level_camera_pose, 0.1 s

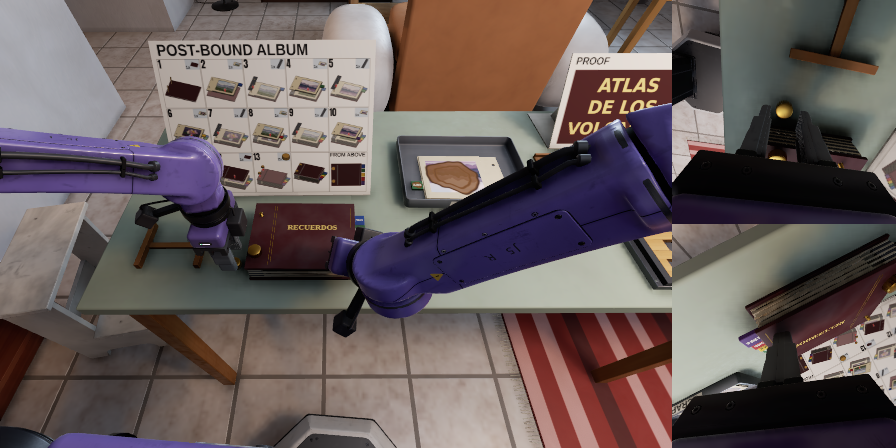R 17 482 298, -22 76 61, -95 -32 5, 0. L -190 505 308, 0 100 0, 0 0 100, 33. Base. Head 4 53. Camera 545, 0 80 60, 100 0 0
R504620325478576561405468505000 L452626327500600500500500600033 B500500500 E500500

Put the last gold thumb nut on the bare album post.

R504621325478577560405468505000 L452626328
